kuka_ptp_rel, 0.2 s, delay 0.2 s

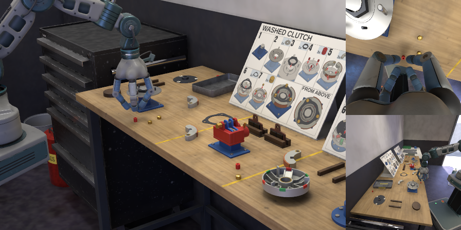R joints -56 93 35 87 0 58 105, 507 -130 62, 0 0 -100, -79 -62 0, 27, tips 0 -23 157, 23 0 157, 0 23 157, -23 0 157. Torso joints 588. Base. Camera -811 -1213 654, 76 54 -35, 56 -83 -5

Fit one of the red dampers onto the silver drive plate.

PTP_REL {A1 -0.01, A2 0.01, A3 1.59, A4 0.74, A5 0.00, A6 -2.35, A7 0.00}
GRIP(27.9)
